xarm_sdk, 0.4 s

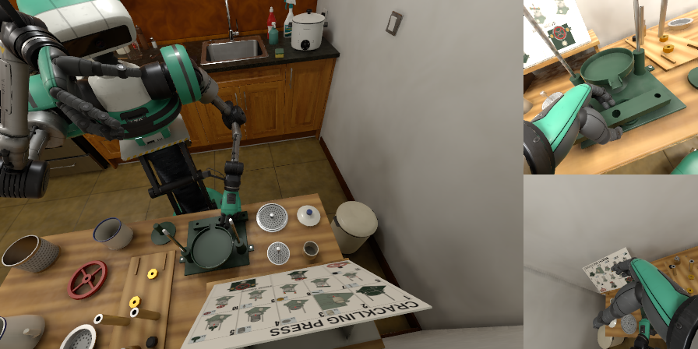R 451 73 1396, 36 86 -36, 84 -47 -27, 96, tips 15 -12 123, 21 106 124, 4 106 125, -13 107 122, -28 104 102. L 414 140 815, -3 -36 -93, -96 28 -8, 46, tips 15 -16 124, 23 -77 125, 6 -78 125, -10 -40 66, -22 -39 59. Base. Camera 843 151 1566, -58 24 -78, 44 90 -5
right.set_servo_cartesian([450.9, 72.8, 1395.6, -143.3, -63.0, 27.0])
right.set_gripper_position(850)
right.move_thumb(14.9, -12.0, 123.1)
right.move_index(21.1, 105.6, 124.2)
right.move_middle(3.9, 106.3, 125.3)
right.move_ring(-12.5, 106.7, 121.6)
right.move_little(-28.1, 104.4, 102.2)
left.set_servo_cartesian([414.3, 139.6, 815.1, -175.0, -20.4, -108.3])
left.set_gripper_position(411)
left.move_thumb(15.2, -15.9, 124.5)
left.move_index(23.5, -77.0, 125.3)
left.move_middle(6.1, -77.6, 125.3)
left.move_ring(-9.9, -40.1, 66.1)
left.move_little(-21.6, -39.4, 59.1)
base.move(0.0, 0.0, 0.0)

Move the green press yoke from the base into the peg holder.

right.set_servo_cartesian([450.7, 72.6, 1395.8, -143.3, -63.0, 27.0])
left.set_servo_cartesian([414.3, 139.5, 815.1, -175.0, -20.4, -108.3])
left.set_gripper_position(222)
left.move_thumb(15.2, -25.1, 124.5)
left.move_index(23.5, -69.0, 125.3)
left.move_middle(6.0, -69.3, 125.3)
left.move_ring(-9.9, -40.1, 66.2)
left.move_little(-21.3, -39.4, 58.5)
base.move(0.2, 0.0, 0.0)
